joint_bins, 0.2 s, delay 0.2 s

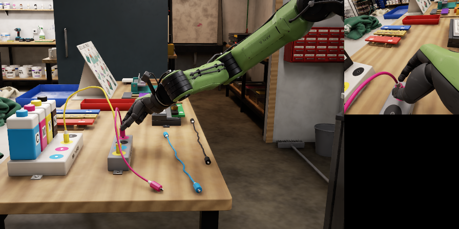R joints -6 54 99 -95 150, 402 -602 79, 50 -43 -75, -65 -76 0, 8, tips 17 31 124, 16 62 125, 7 45 63, -10 43 56. Torso joints 755. Base. Camera 1156 204 388, -75 -62 -24, -64 77 1

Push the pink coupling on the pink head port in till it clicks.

128 128 128 128 128 24 127 127 128 127 129 128 128 128 130 128 127 131 128 128 128 128
